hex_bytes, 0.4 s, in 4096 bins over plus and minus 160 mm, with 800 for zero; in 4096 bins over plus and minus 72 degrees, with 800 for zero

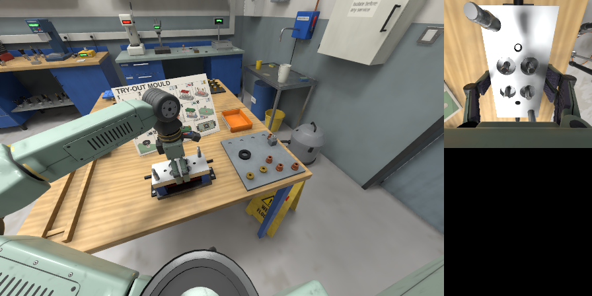R -148 414 341, 1 100 0, 33 0 -94, 90. Base. Camera 495, 0 68 74, 100 0 0

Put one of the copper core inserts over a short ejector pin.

7FE8047F1800800800294800800800
